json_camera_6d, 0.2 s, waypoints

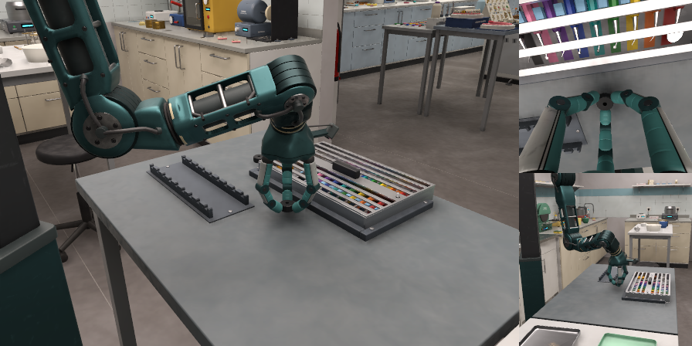R 51 53 781, 2 91 41, -4 41 -91, 22, tips 0 -19 153, 16 9 152, -17 10 152. Base. Camera 402, -2 -91 -42
{"arm": {"position": [0.051, 0.053, 0.781], "rotation": [0.999, -0.004, -0.044, -0.038, 0.413, -0.910], "gripper": 0.022, "thumb": [0.000, -0.019, 0.153], "index": [0.016, 0.009, 0.152], "middle": [-0.017, 0.010, 0.152]}, "base": [0.000, 0.000, 0.000]}

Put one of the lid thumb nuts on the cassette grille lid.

{"arm": {"position": [0.060, -0.005, 0.788], "rotation": [0.999, 0.002, -0.051, -0.047, 0.419, -0.907], "gripper": 0.007, "thumb": [0.000, -0.014, 0.150], "index": [0.010, 0.006, 0.149], "middle": [-0.011, 0.007, 0.149]}, "base": [0.000, 0.000, -0.001]}
